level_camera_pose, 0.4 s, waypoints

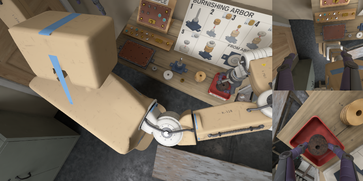R 365 813 246, -1 100 0, -26 0 96, 50, tips 0 -33 146, 0 34 146. L -277 489 544, 0 100 0, 85 0 -53, 126, tips 0 75 146, 0 -74 147. Base. Camera 848, -13 95 28, 99 14 0
R591703312499600500474500596050t500500500i500500500 L431622386500600500585500447126t500500500i500500500 B500500500

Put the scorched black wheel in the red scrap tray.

R591704312499600500474500596059t500494500i500506500
